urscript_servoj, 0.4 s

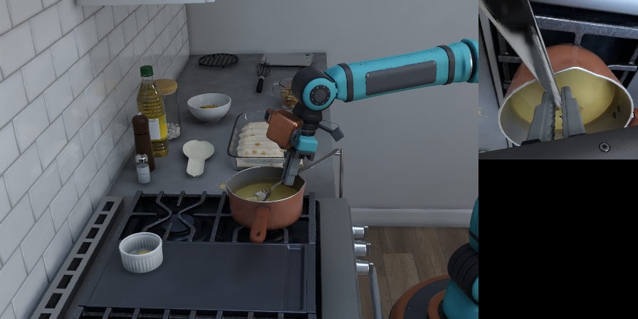R joints -19 -10 103 0 71 0, 588 187 124, 26 10 -96, -34 94 0, 9. Camera 532 1488 811, 12 -89 -44, -99 -11 -5
servoj([-0.3398, -0.1696, 1.7933, 0.0037, 1.2313, -0.0062])
rq_move(233)

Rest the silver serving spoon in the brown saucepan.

servoj([-0.3412, -0.1731, 1.8184, 0.0016, 1.1995, -0.0049])
rq_move(254)
